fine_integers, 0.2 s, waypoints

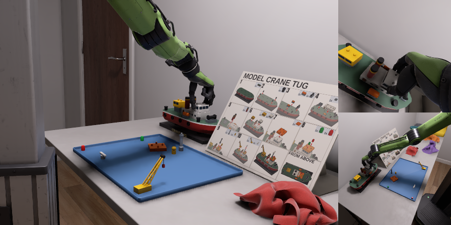R 539 -588 122, 1 -1 -100, 41 -91 1, 41, tips 15 17 124, 23 74 125, 7 73 125, -10 43 56. Base. Camera -801 -232 397, 96 -17 -22, -17 -99 2
53932,-58774,12205,30663,6498,64,4138,1531,1710,12425,2350,7360,12536,674,7335,12511,-993,4289,5564,0,0,0

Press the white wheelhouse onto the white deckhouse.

53498,-58503,11228,30760,6535,-22,2686,1937,5858,10980,2136,5296,12001,575,5171,11716,-991,4293,5558,1,0,3
